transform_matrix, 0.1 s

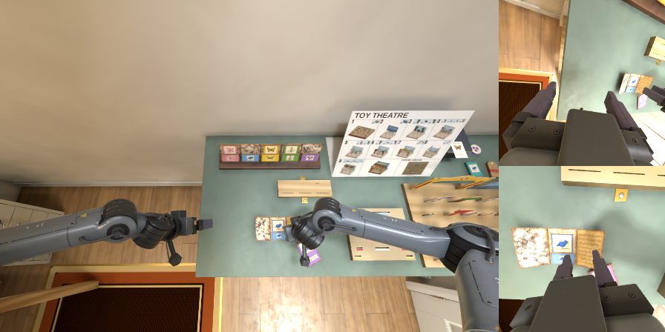R 289 -161 55, 14 2 -99, 24 -97 1, 40. L 299 180 137, 17 -30 -94, 0 -95 31, 94. Base. Head 0 69. Camera 216 0 890, 36 0 -93, 0 -100 0
right matrix: 0.962 0.236 0.136 0.289 0.236 -0.972 0.018 -0.161 0.137 0.014 -0.991 0.055; gripper: 0.040
left matrix: 0.985 -0.001 0.172 0.299 0.052 -0.951 -0.303 0.180 0.164 0.308 -0.937 0.137; gripper: 0.094
base: 0.000 0.000 0.000
head: -0.002 1.200

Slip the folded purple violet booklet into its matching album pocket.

right matrix: 0.932 0.358 0.057 0.256 0.358 -0.934 0.014 -0.191 0.058 0.008 -0.998 0.057; gripper: 0.073
left matrix: 0.985 -0.001 0.172 0.299 0.052 -0.952 -0.302 0.180 0.164 0.307 -0.937 0.137
